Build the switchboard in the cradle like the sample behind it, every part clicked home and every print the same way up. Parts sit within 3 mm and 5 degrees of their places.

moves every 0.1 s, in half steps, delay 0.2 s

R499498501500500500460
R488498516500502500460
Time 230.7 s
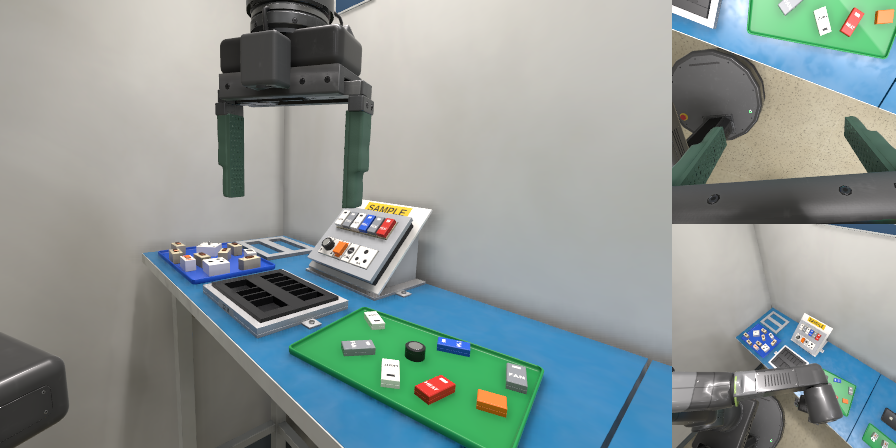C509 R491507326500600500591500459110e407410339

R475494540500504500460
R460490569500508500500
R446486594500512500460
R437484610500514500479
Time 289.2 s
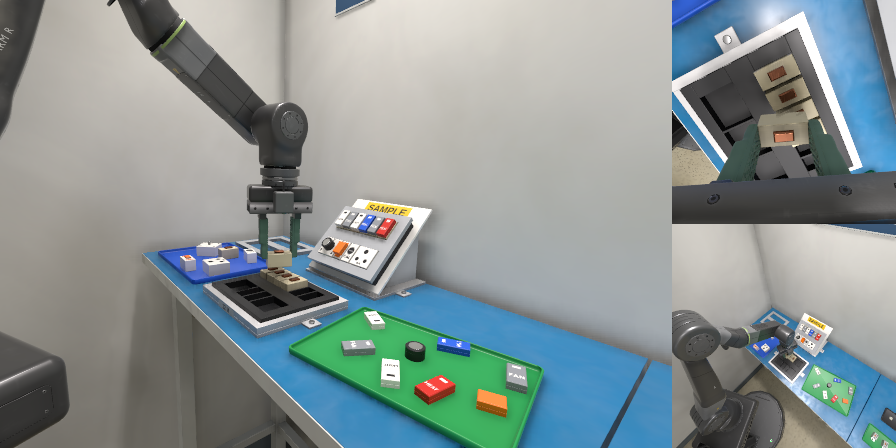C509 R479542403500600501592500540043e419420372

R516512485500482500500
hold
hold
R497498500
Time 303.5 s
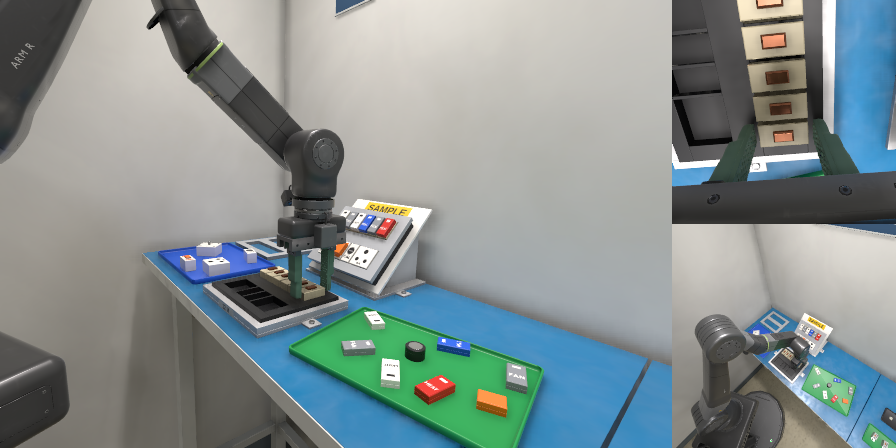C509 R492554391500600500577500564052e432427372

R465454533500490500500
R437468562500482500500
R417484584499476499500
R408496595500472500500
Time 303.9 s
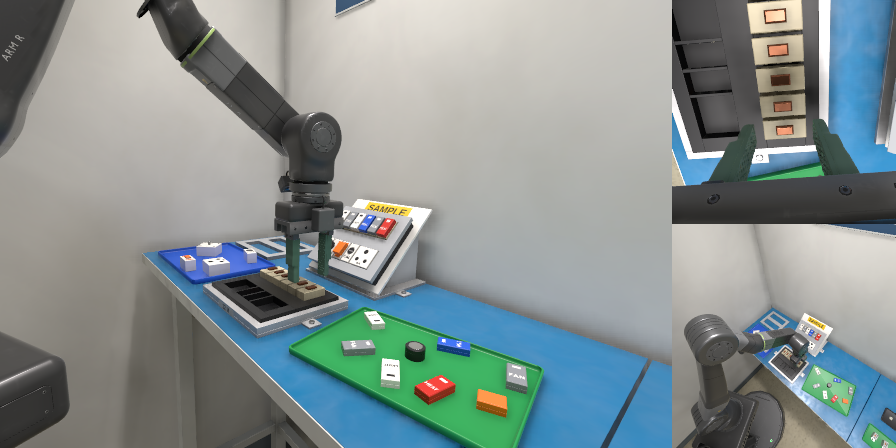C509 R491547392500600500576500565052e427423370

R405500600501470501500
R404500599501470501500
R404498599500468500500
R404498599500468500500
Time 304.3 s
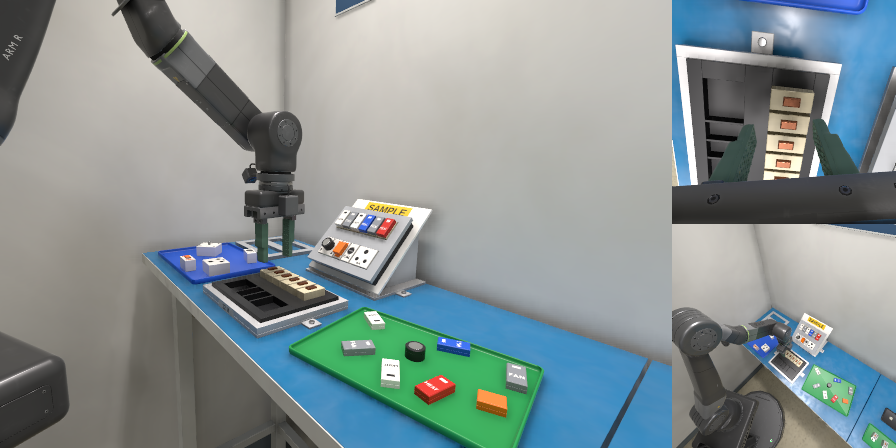C509 R471545414500600500560500580052e416421378

R402500601501470501500
R404500599501470501500
R405500600501470501500
R407500599501470501500
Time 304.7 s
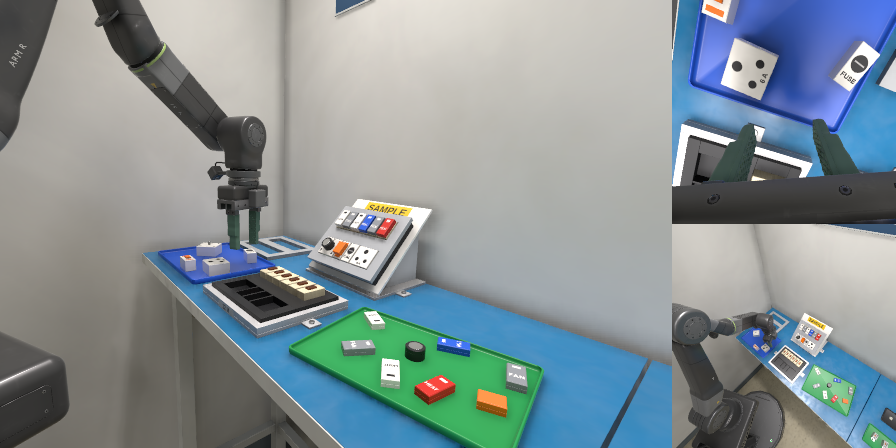C509 R450544436500600499540501592052e405422386

R412502593501468501500
R420502581501470501500
R440504562501478501500
R461502541501486501500
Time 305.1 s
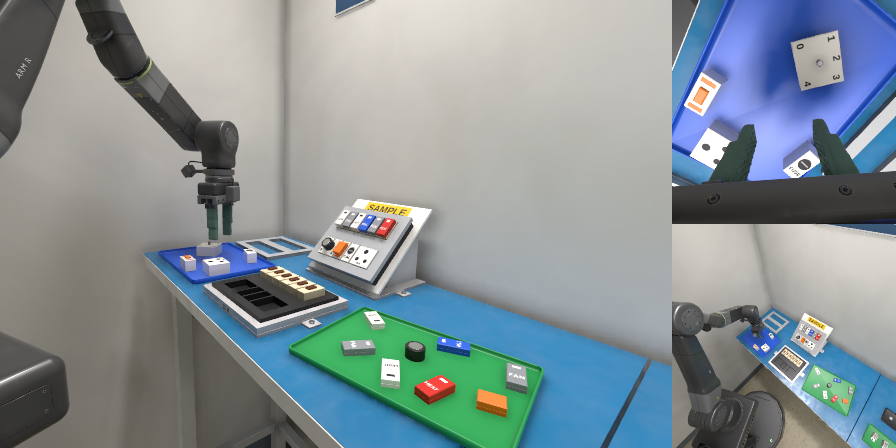C509 R431545457500600499518501598052e396425396

R481502518
R493500505
hold
R501498499500498500500
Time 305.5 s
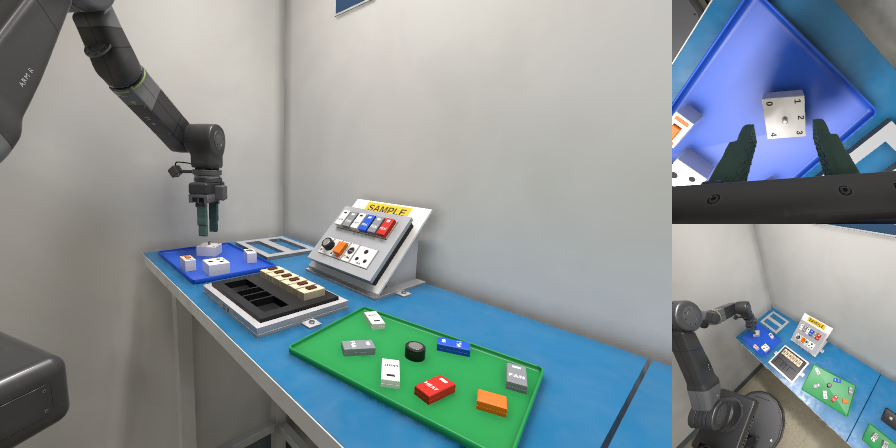C509 R421546467500600500506500600052e392428401

hold
hold
hold
hold
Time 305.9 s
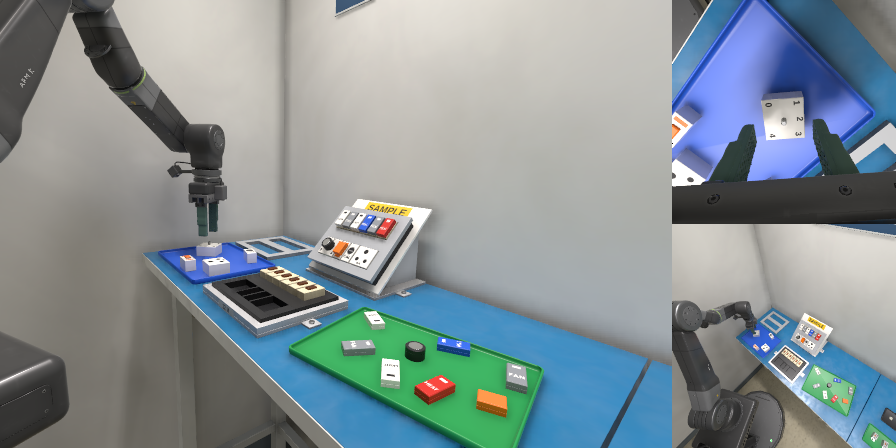C509 R421546467500600500505500600052e392428401

R503500497
hold
R503498497
R500498497
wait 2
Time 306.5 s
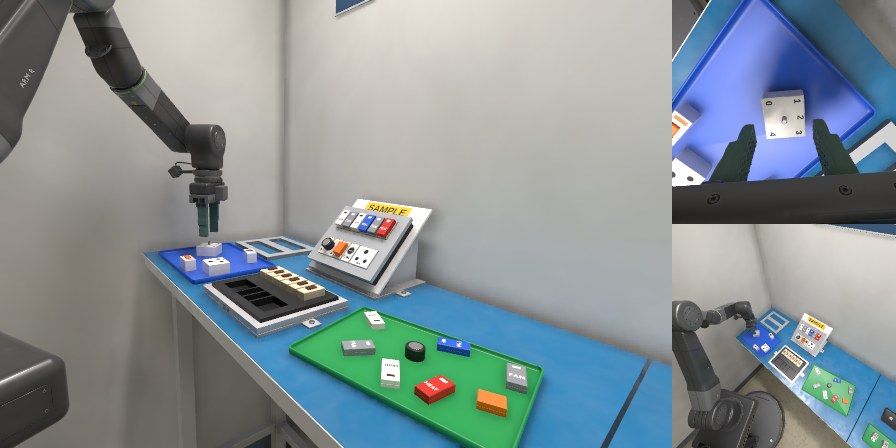C509 R422546467500600500505500600052e392428401

R500512497
R500526497501502499500
R500534500
R500532500
R500526497
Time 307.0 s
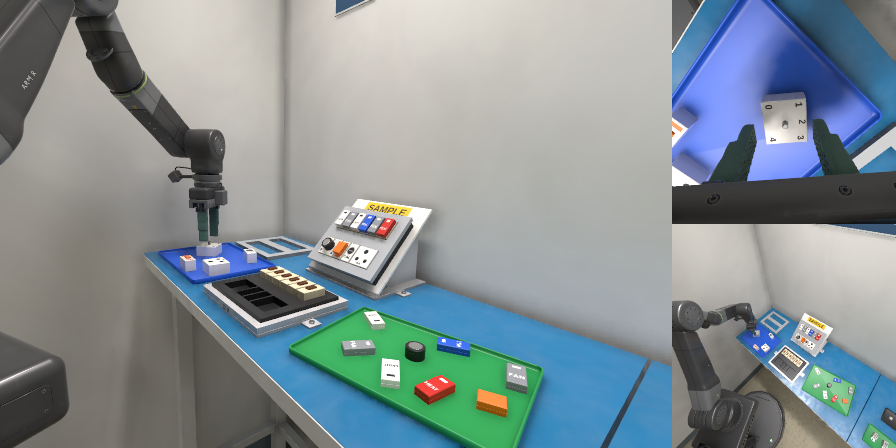C509 R422550467500600500506500600052e392429403

R500518497
R500508497
hold
hold
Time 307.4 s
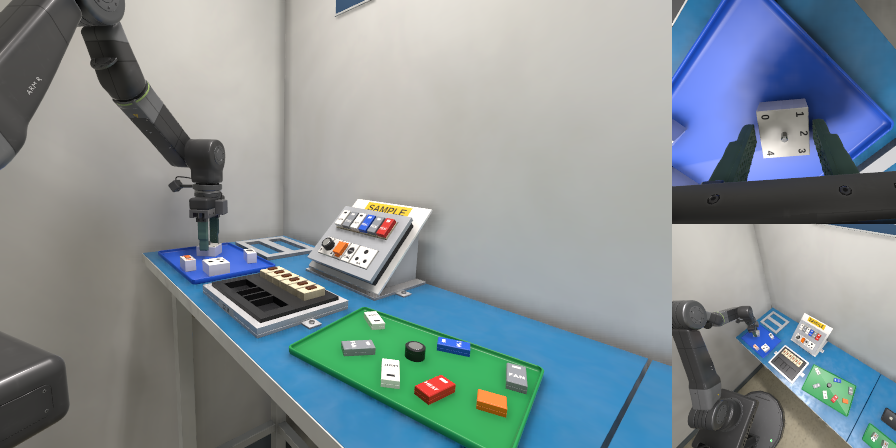C509 R422555467500600500506500600052e393432406

R500498497500500500460
R499498499500500500460
R500498500500500500460
R501500499500500500460
R500500497500500500490
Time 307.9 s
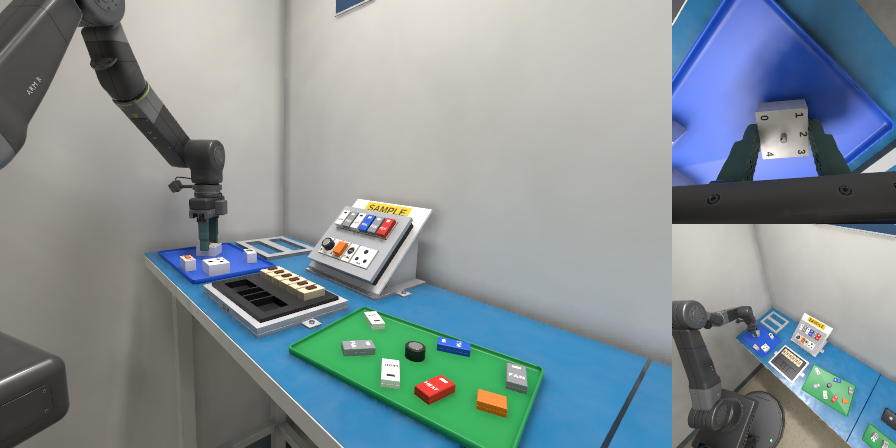C509 R421555467500600500506500600043e393432406

R500498497500500500490
R500498497500500500490
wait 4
R499472499
R501446496
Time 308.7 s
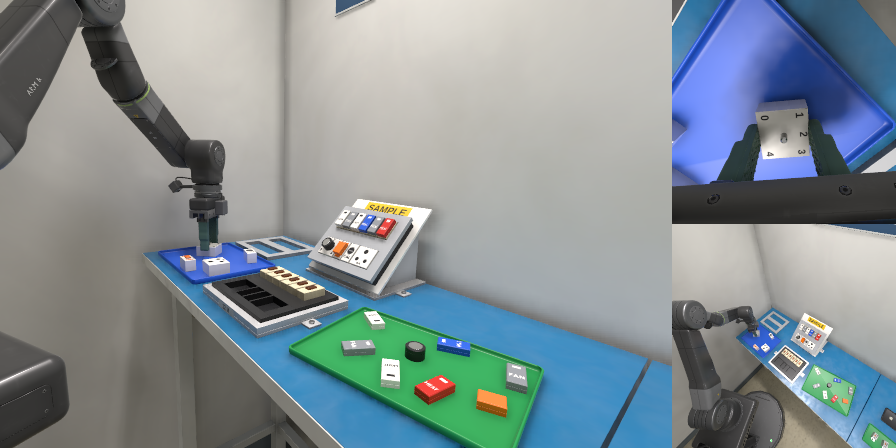C509 R422555467500600500506500600043e393432406

R509438481501504501500
R522448460500508500500
R541468430500518500500
R558486402500530500500
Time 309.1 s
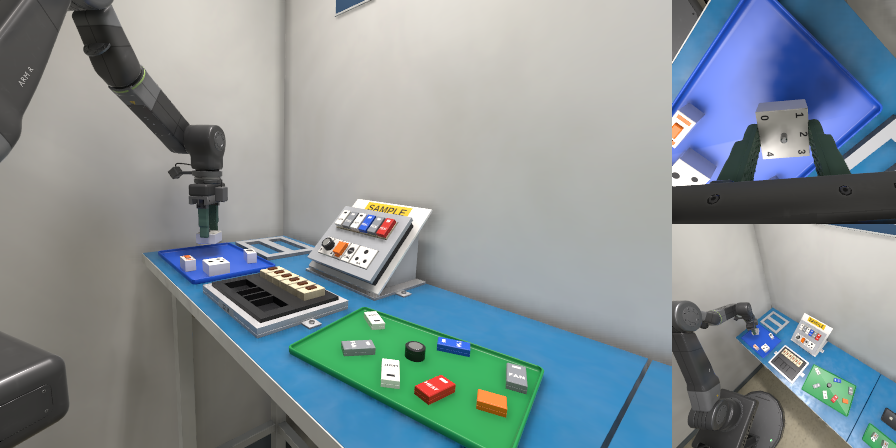C509 R423545464500600500508500600043e392428401

R566496387500536500500
R564498386500538500500
R563500387499540499500
R563500387497540500500
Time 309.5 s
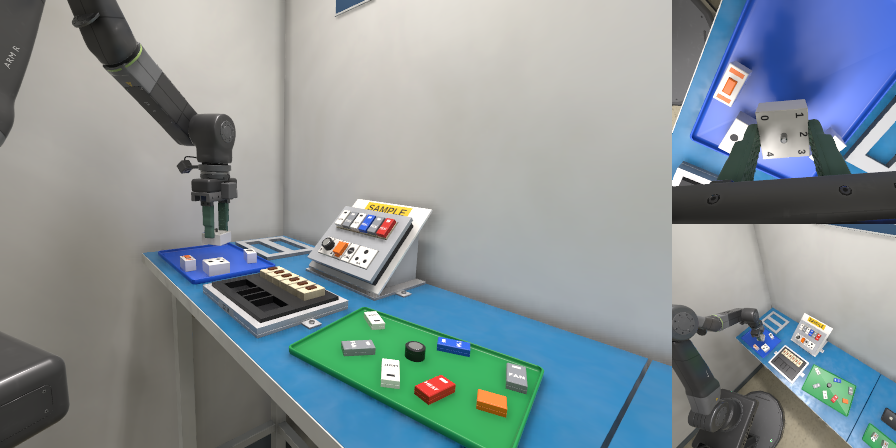C509 R435542443500600501530499595043e396421388

R566498387499540499500
R564498389499540499500
R558502396499540499500
R550508411500538500500
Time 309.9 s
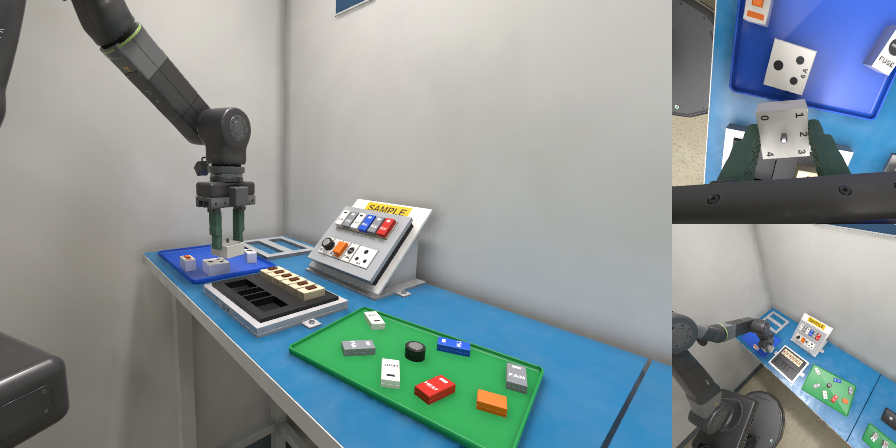C509 R449542419500600501557500582043e402416377

R537514434500528500500
R524516457499518499500
R512510481
hold
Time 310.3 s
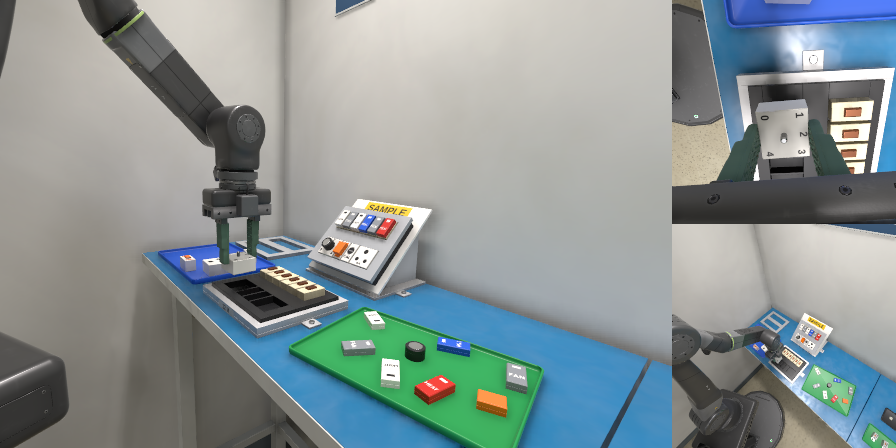C509 R459544402499600501575500566043e407415370

hold
hold
hold
hold
R497500500
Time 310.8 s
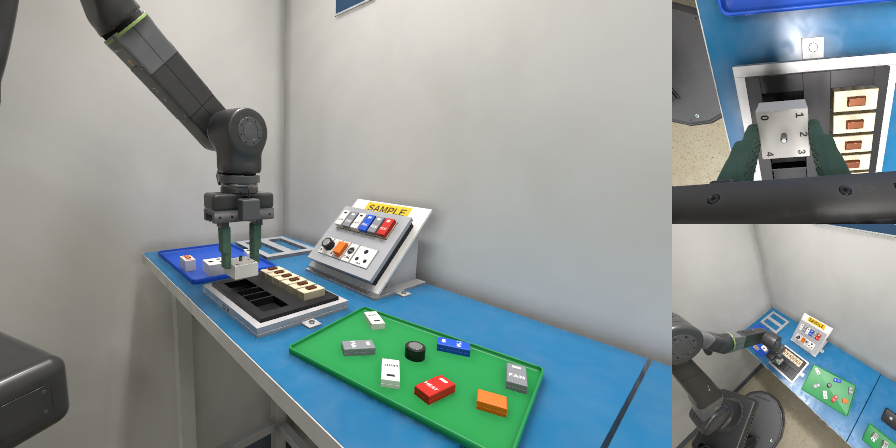C509 R460545401500600500576500565043e409416370

R496500502
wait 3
R499510499500502500500
R500522500
R499524501
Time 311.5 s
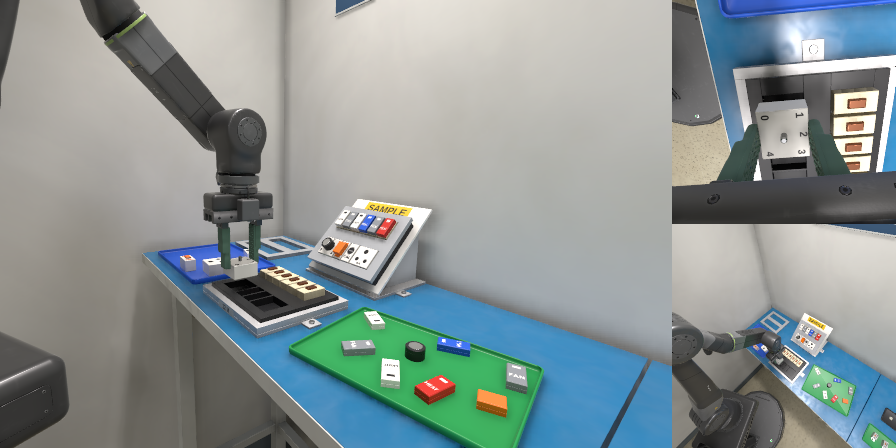C509 R459546401500600500576500565043e409416370

R497520500
R499518499
R499520499
R499524499
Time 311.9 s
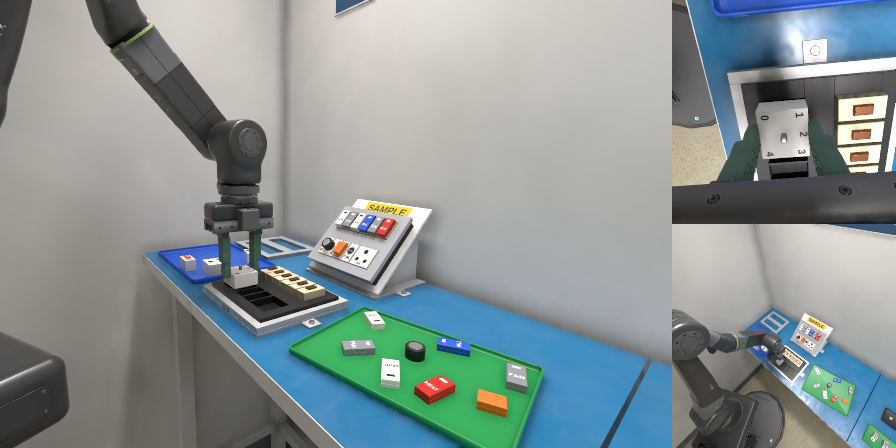C509 R459550401500600500577500564043e411418373

R499524499
R500522500
R500526500
hold
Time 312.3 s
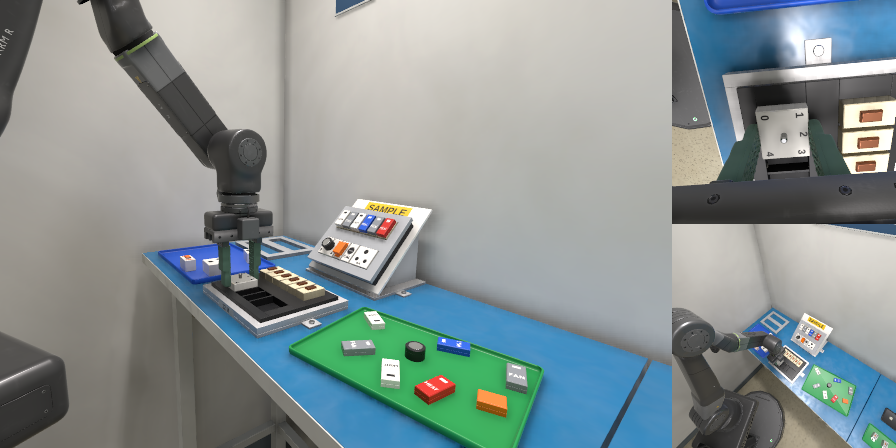C509 R459554401500600500577500564043e413419375

R500524500
R500516500
R499506499
R499500499
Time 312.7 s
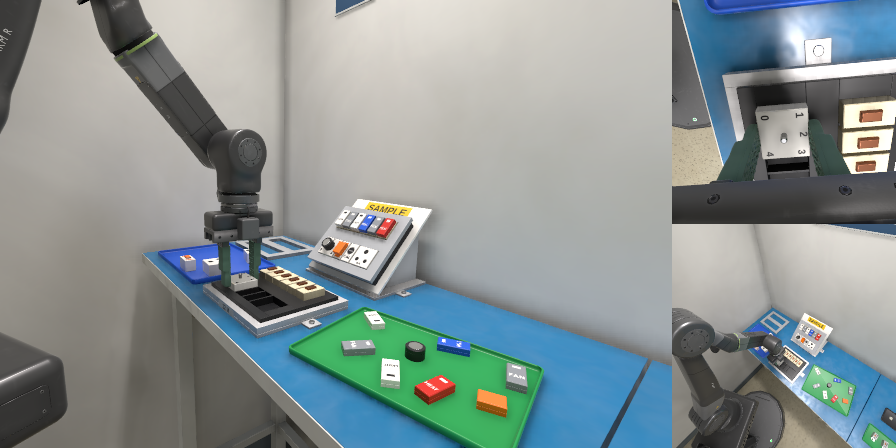C509 R459554401500600500577500564043e414419375

R500494500
hold
hold
hold
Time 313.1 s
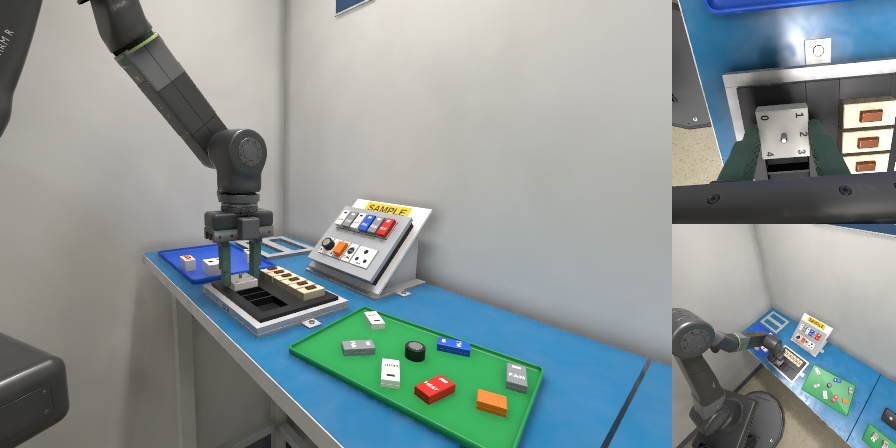C509 R459553401500600500577500564043e413419375

R499498499
R499500499501500499510
R497500500500500500509
hold
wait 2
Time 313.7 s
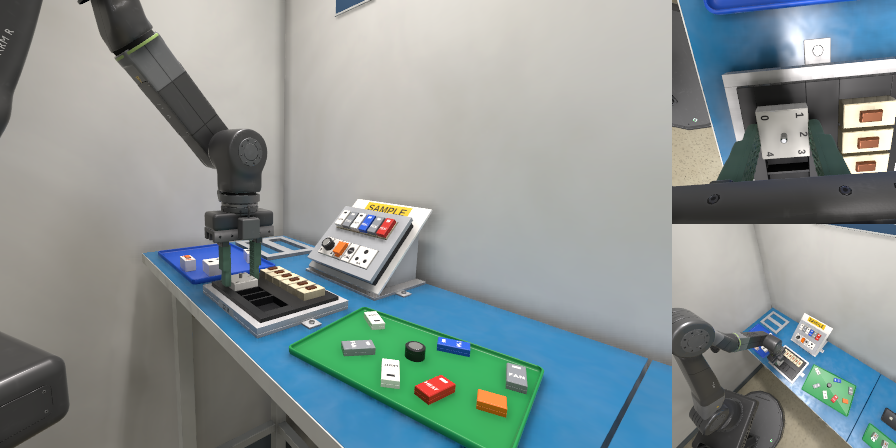C509 R459554401500600500577500564043e413419375

hold
R499494499
R497474500500498500500
R490454505501492499500
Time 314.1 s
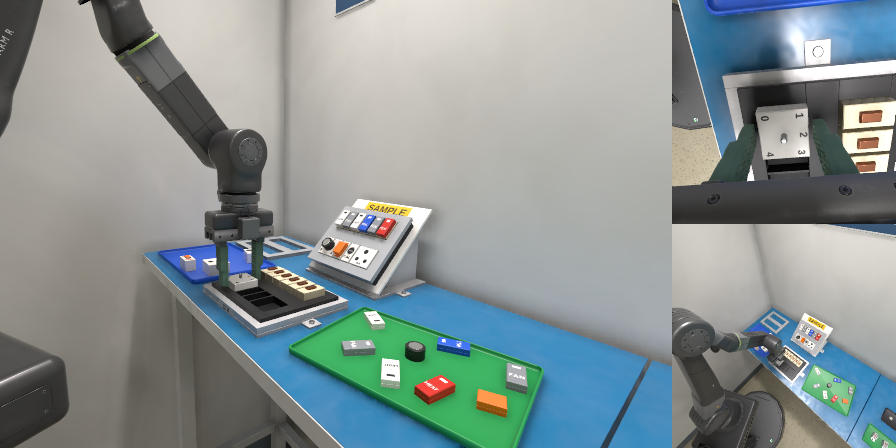C509 R459554401500600500577500564052e413419375

R467456525501472499500
R441470549500446500500
R425486567499422501500
R418496571500408500500
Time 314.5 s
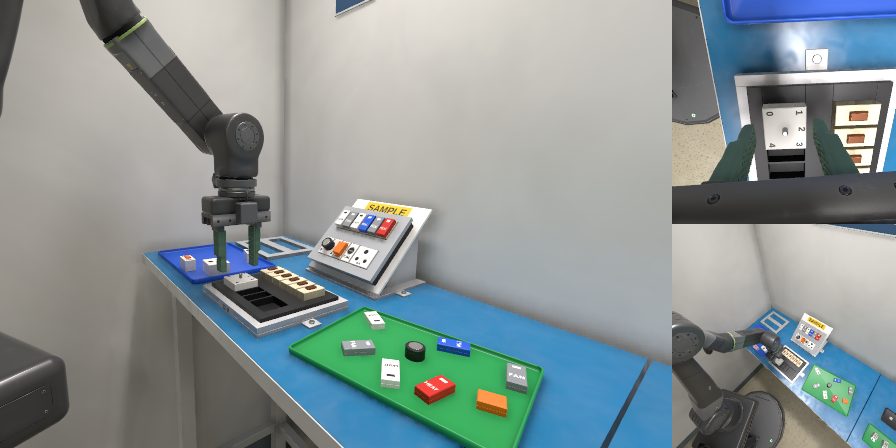C509 R456546404500600501570499571052e407416371

R414500573500402500500
R414500573501400501500
R416502573501400501500
R422504567501404501500
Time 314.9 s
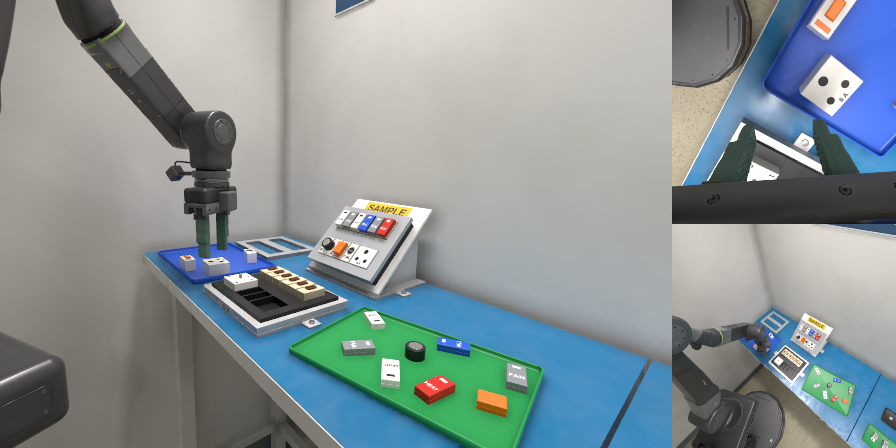C509 R439544419501600500513500599052e398415375

R437504553501426501500
R457504537501450501500
R478502518500474500500
R492500506
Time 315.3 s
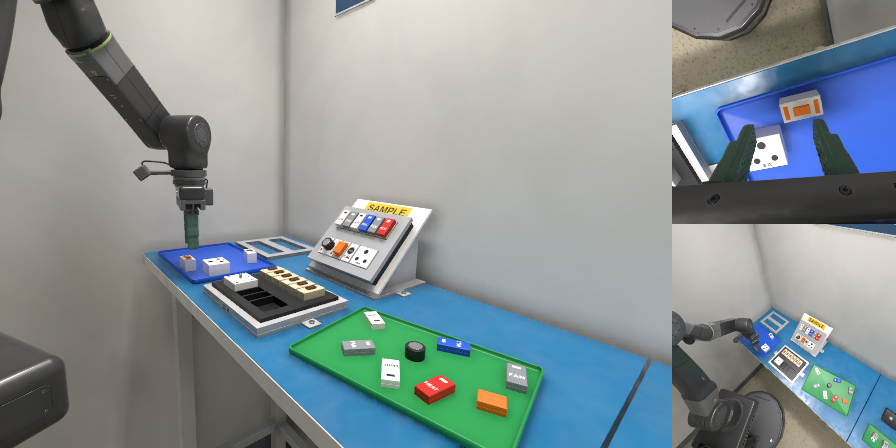C509 R423545433500600500449500586052e392417381

hold
hold
hold
hold
R501500496
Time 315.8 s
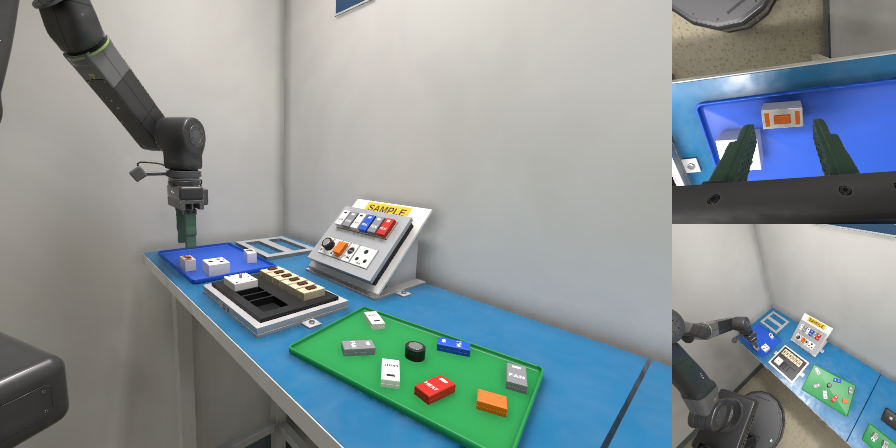C509 R420546436500600500439500579052e390417383

hold
hold
hold
R501512499
R501526499
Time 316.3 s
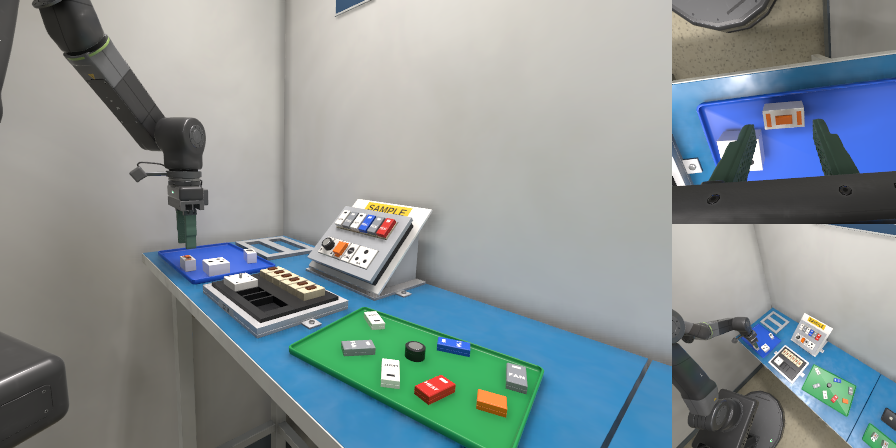C509 R421546436500600500439500579052e390417383

R500534497
R499534499
R499526499
R500518497
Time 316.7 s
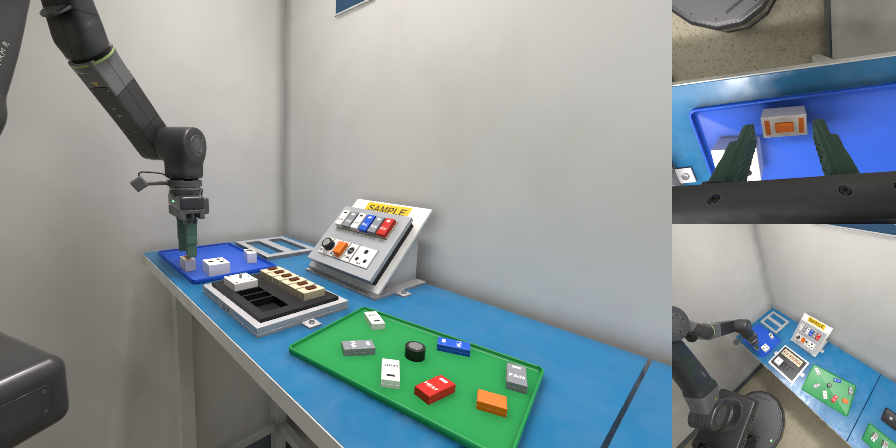C509 R421551436500600500439500579052e391419386

R500508497
hold
hold
R499498499501500501460
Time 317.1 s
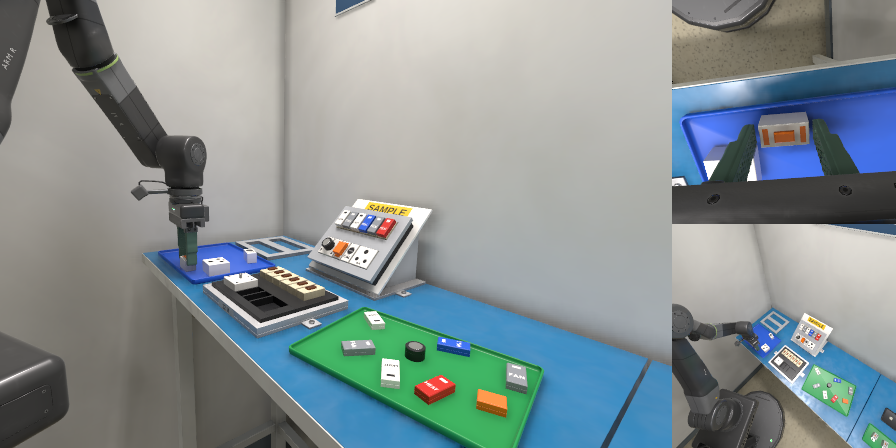C509 R421555436500600500439500579052e392421390

R500498497501500501460
R501498499500500500460
hold
R499500499500500500460
R499500499500500500490
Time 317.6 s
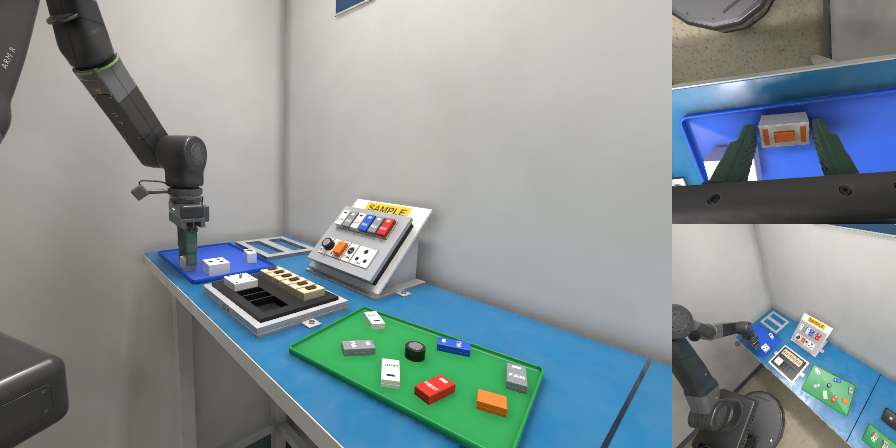C509 R421555436500600500439500579044e392421390

R500500497500500500490
R500500497500500500490
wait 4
R499472499
R501444496
R511432488500508500500
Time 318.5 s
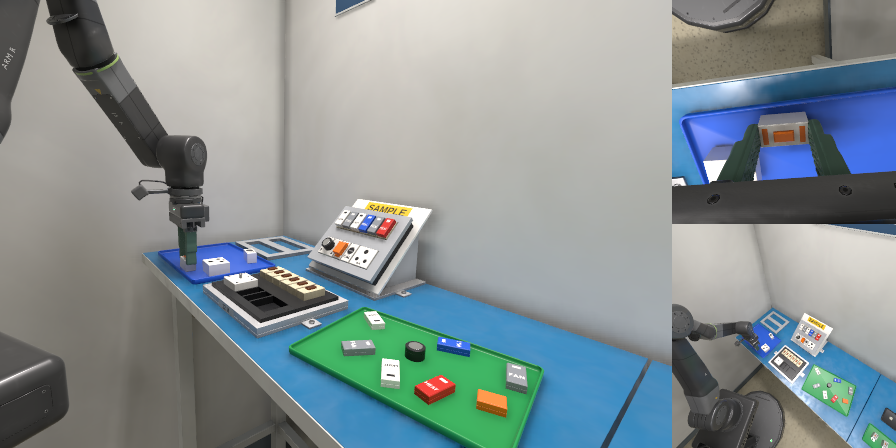C509 R421555436500600500439500579043e392421390

R525442474500522500500
R556464449500546500500
R582484423500570500500
R595494411500584500500
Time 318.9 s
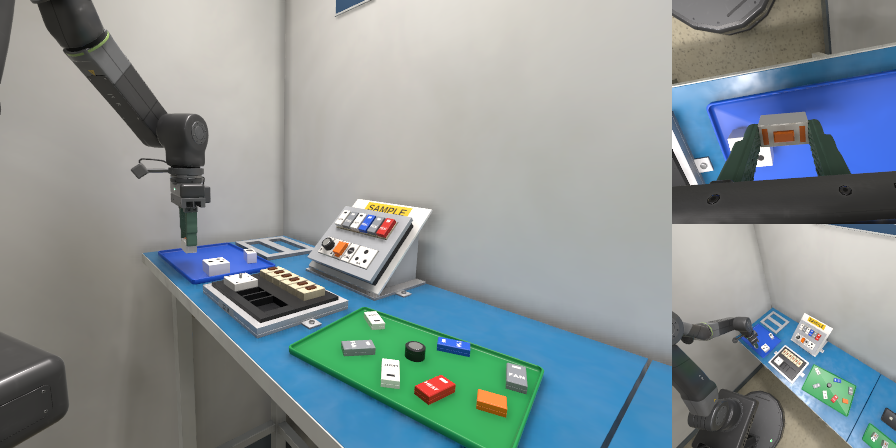C509 R423543433500600500445500584043e391416380

R597498409499590499500
R597500409499590499500
R595502411499590499500
R589506416499590499500
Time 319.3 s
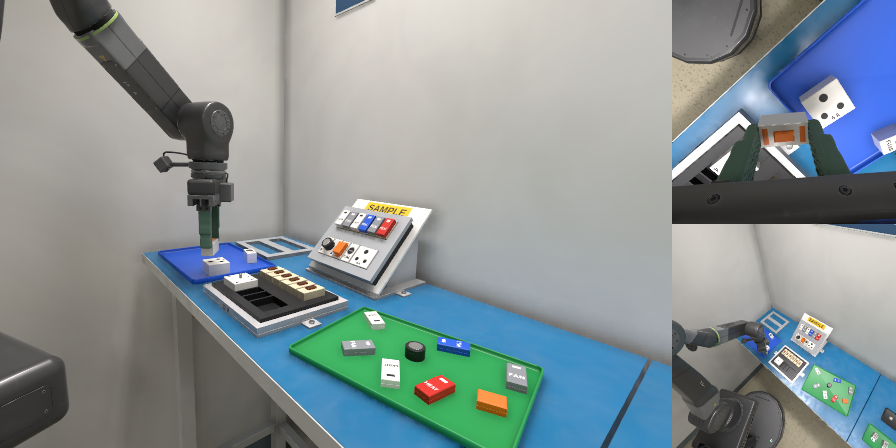C509 R442541416499600501501499600043e398414371

R576512426499586499500
R555520447499566499500
R534524468499544499500
R515516486499522499500
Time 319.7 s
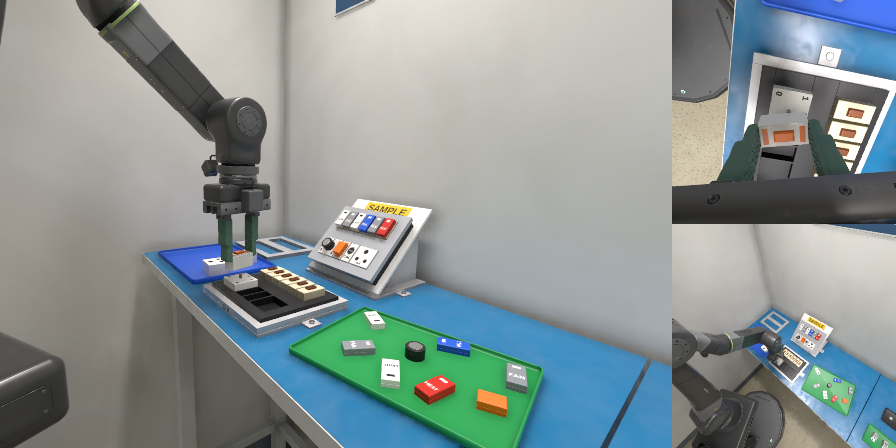C509 R461542398499600501562500579043e408414366

R504504496
hold
hold
hold
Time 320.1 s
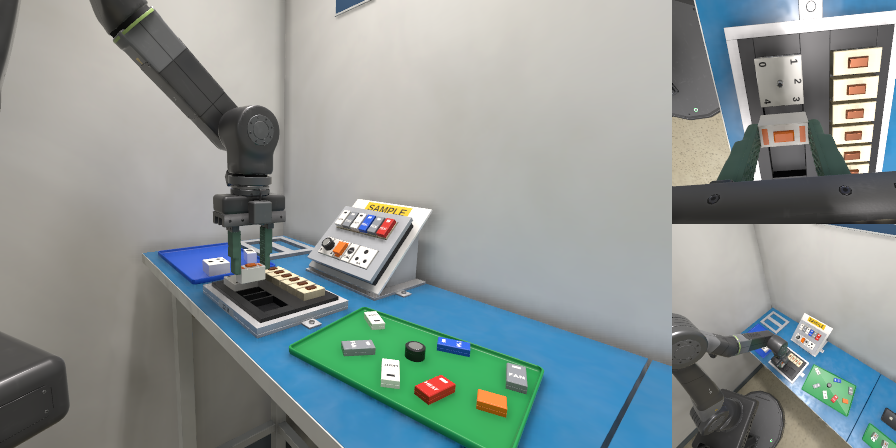C509 R466545394500600500577500564043e412416367

hold
R497500500
R496500502
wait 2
R499498499
hold
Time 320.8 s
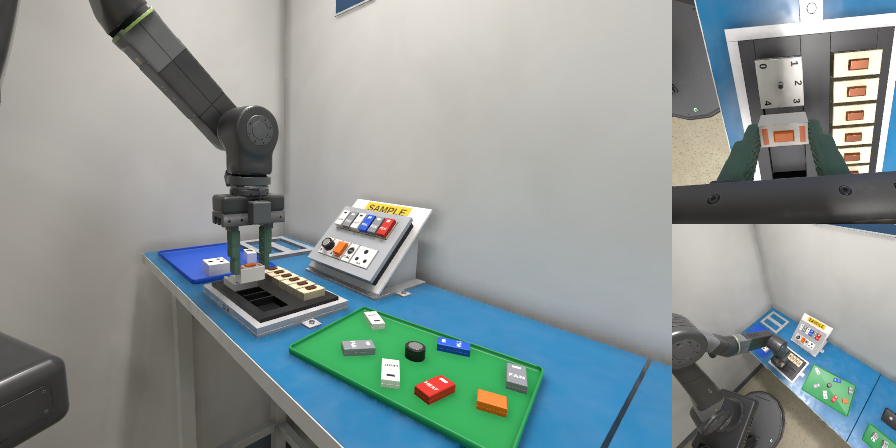C509 R466545394500600500576500565043e412416367

R499504499
R499518499
R499524499
R499522499
R499518499
R497518500
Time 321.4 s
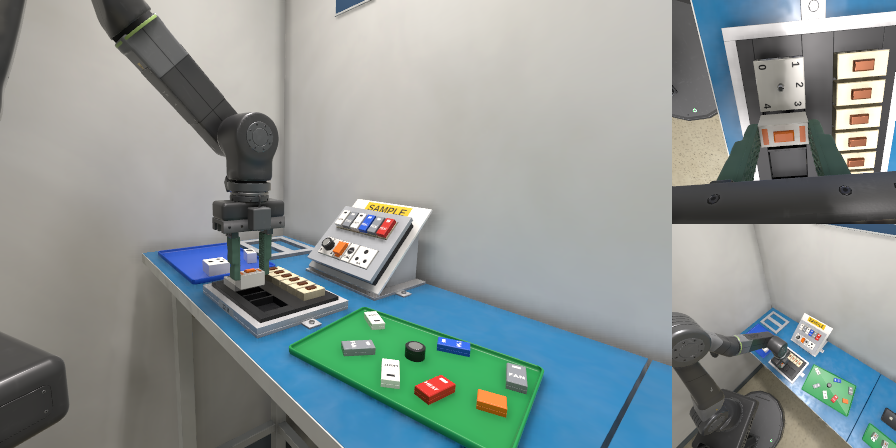C509 R466548394500600500576500565043e414417369

R497522500
R499524499
R499522499
R499524499
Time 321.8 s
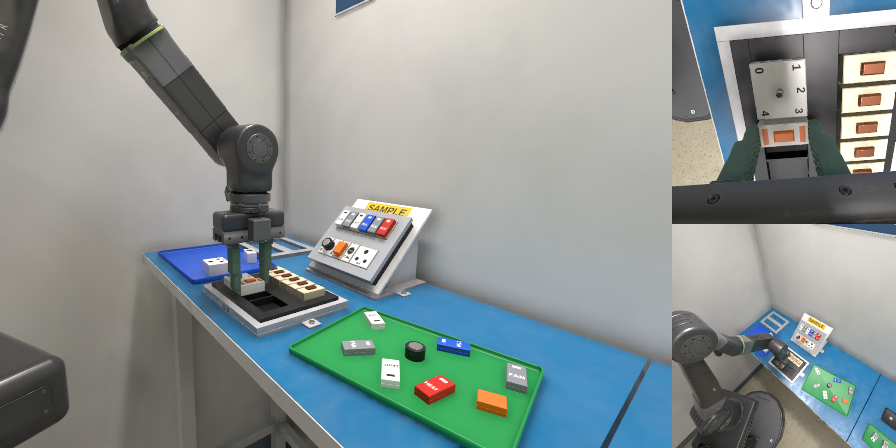C509 R465553394500600500576500565043e416419371

R499526499
hold
R499520499
R499510499
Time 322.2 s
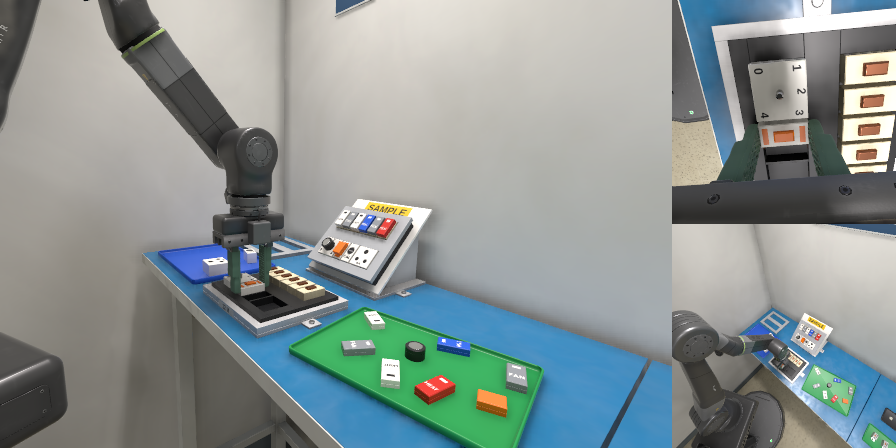C509 R466554394500600500576499565043e417419372

R499502499
R499496499
R499494499
hold
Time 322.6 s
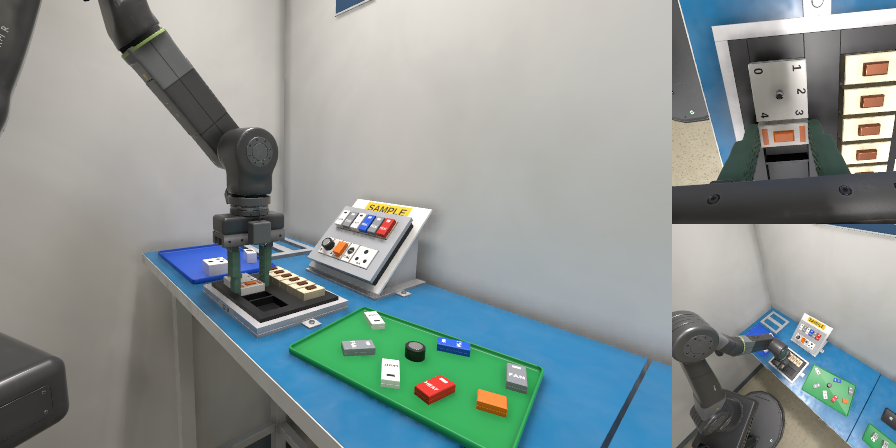C509 R466554394500600500576500565043e417419372

hold
hold
R497498500
R497500500501500499510
R499500499500500500509
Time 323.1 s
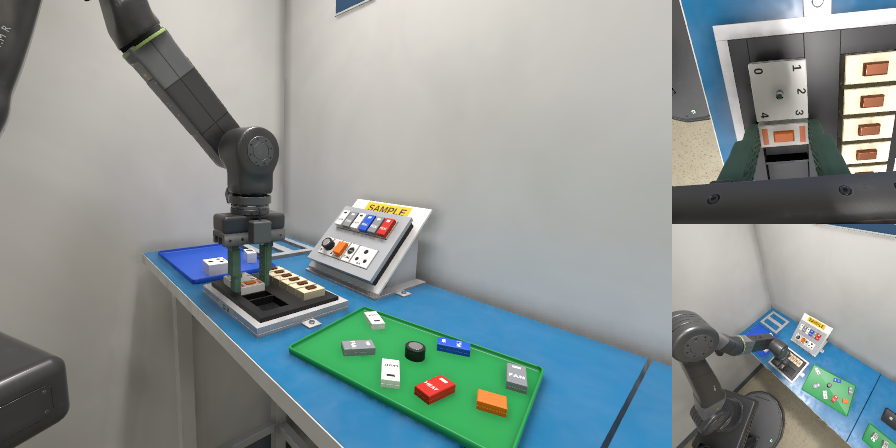C509 R466553394500600500576500565043e417419372

hold
hold
hold
hold
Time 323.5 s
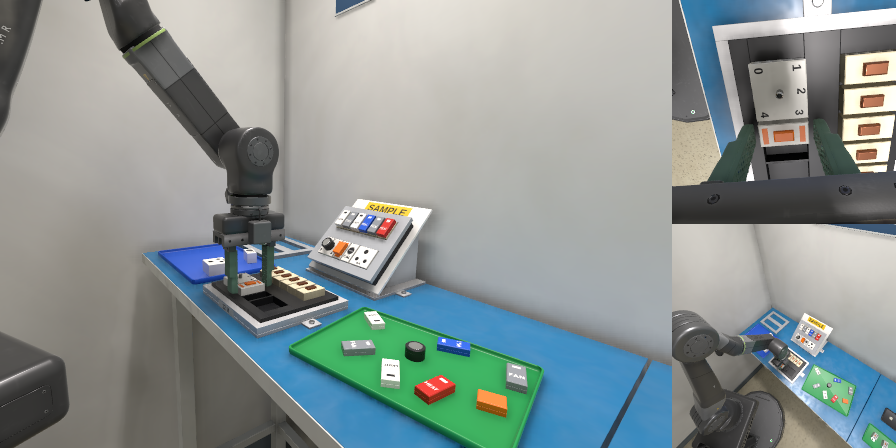C509 R466553394500600500576500565053e417419372

R497496500
R497476500
R498458506500498500500
R491456532501484499500
R481468563500468500500
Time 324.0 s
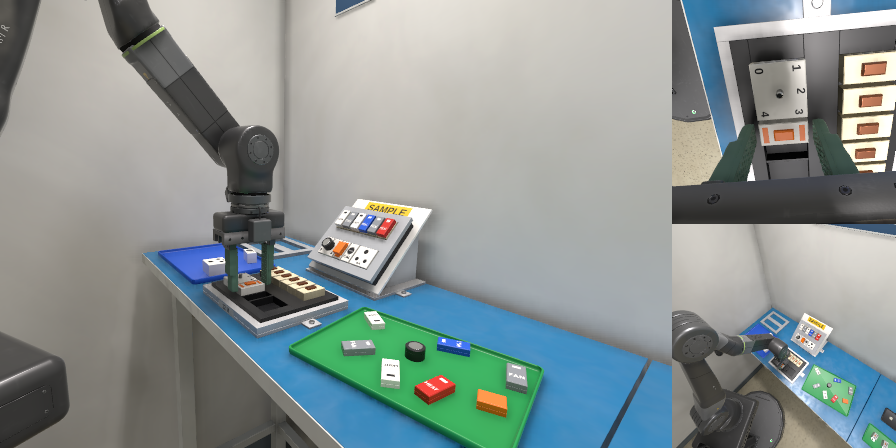C509 R465553394500600500576500564052e416418371

R474482592500448500500
R471494611500434500500
R470500618500428500500
R469500619500428500500
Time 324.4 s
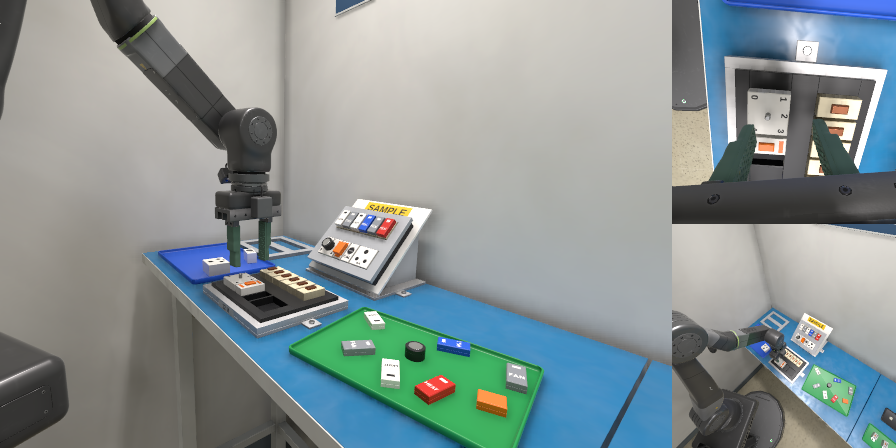C509 R462545406500600500560500580052e410417373

R469500619503428500500
R470500615501426501500
R471502605501428501500
R474502592503434500500
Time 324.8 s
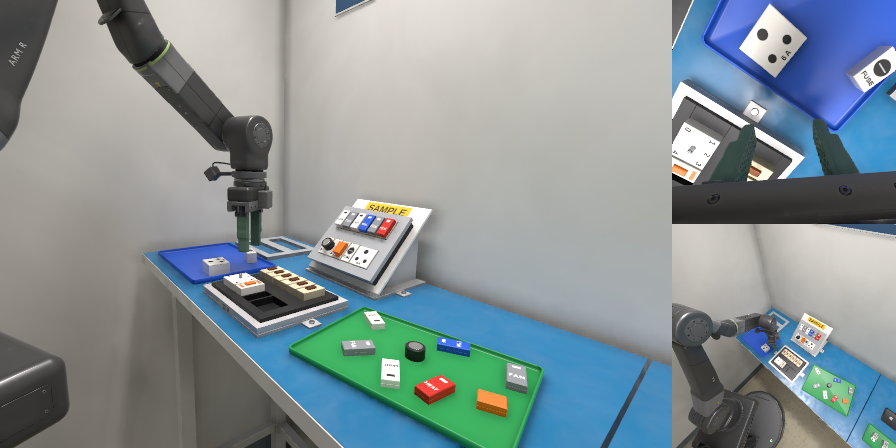C509 R456545432500600500510500600052e408422385

R481502566503450500500
R488502543500466500500
R494502522500484500500
hold
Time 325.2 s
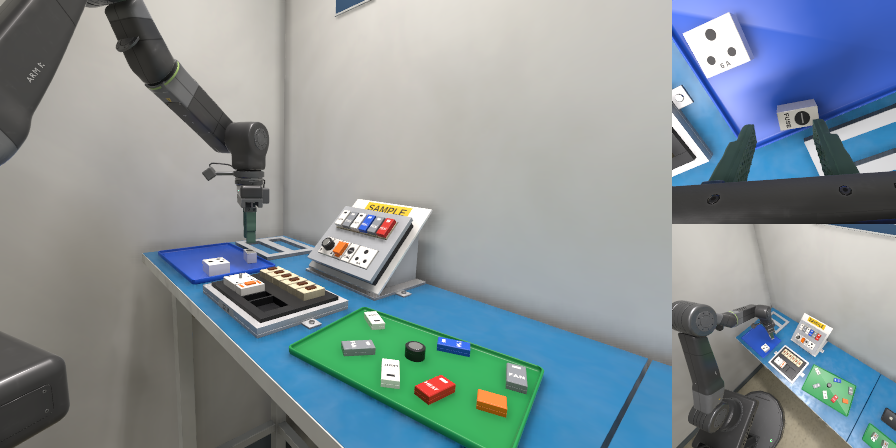C509 R451545452500600500463500593052e406428396

hold
hold
hold
hold
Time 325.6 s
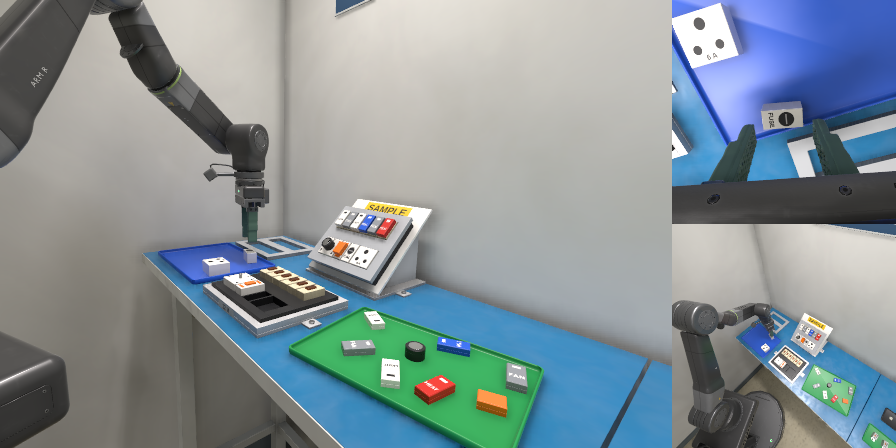C509 R450546455500600500456500590052e406429398

R501498496
hold
hold
hold
R499512499
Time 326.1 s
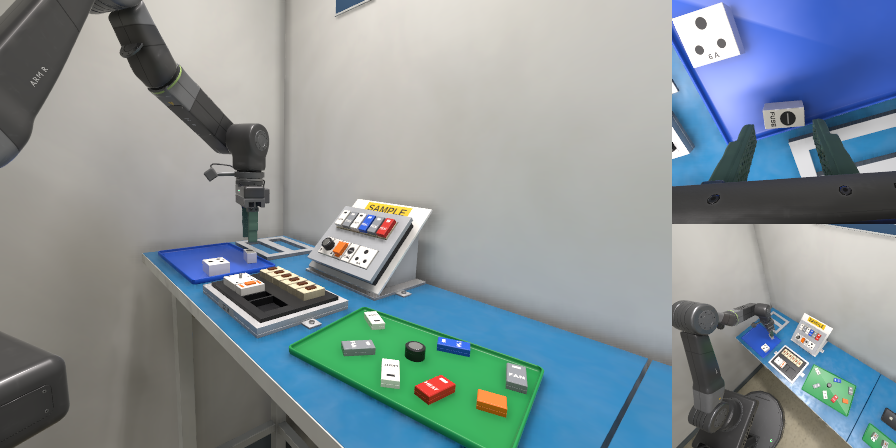C509 R451546455500600500456500590052e406429397

R499526499
R499536499
R500534497
R500526497
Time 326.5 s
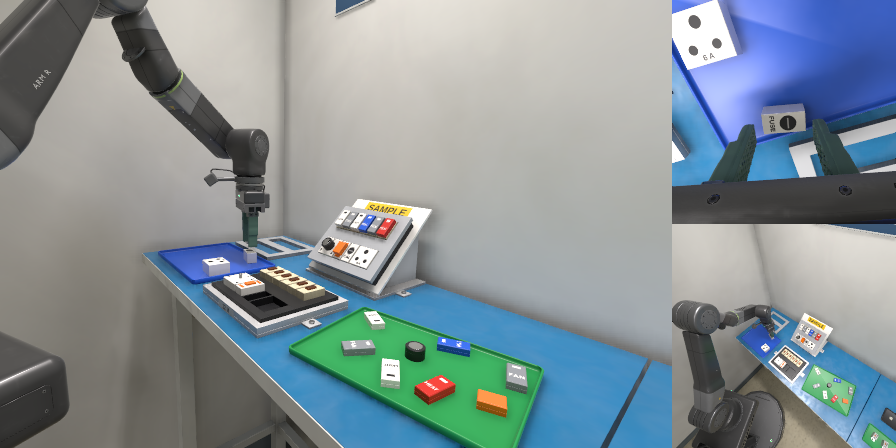C509 R451549455500600500456500590052e407430399

R499516499
R500508500
hold
hold
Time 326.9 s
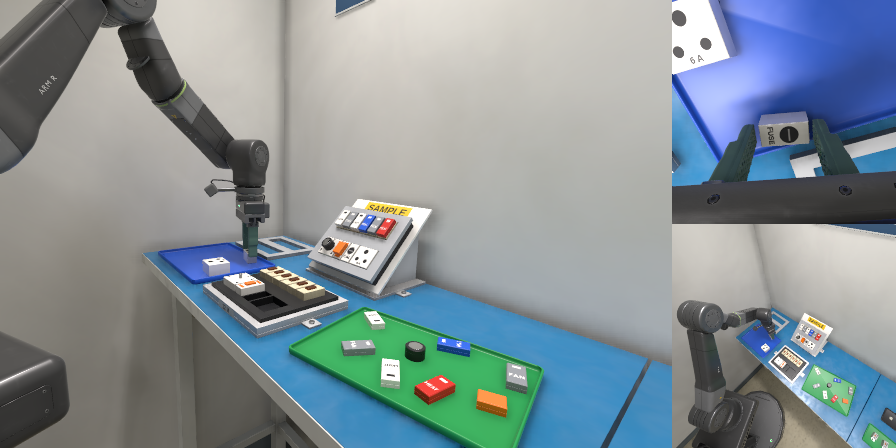C509 R451555455500600500456500590052e408433402

R499498499500498500460
R499498499500498500460
R499498499500500500460
hold
R499498499500500500460
